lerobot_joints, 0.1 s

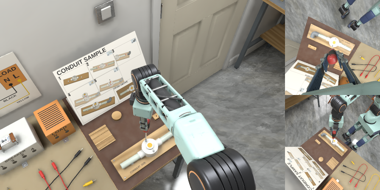R joints 2 22 12 92 -5 66 -52, 526 64 242, 1 1 -100, -89 46 -1, 31. Torso joints 332. Camera 109 147 1082, 54 -10 -84, -21 -98 -2
{"j1.pos": 2.4, "j2.pos": 21.6, "j3.pos": 12.4, "j4.pos": 92.2, "j5.pos": -4.6, "j6.pos": 66.0, "j7.pos": -51.5, "grip.pos": 23, "t1.pos": 332.1}

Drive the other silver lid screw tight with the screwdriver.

{"j1.pos": 6.2, "j2.pos": 22.2, "j3.pos": 17.2, "j4.pos": 91.9, "j5.pos": -6.4, "j6.pos": 66.5, "j7.pos": -76.7, "grip.pos": 19, "t1.pos": 332.1}
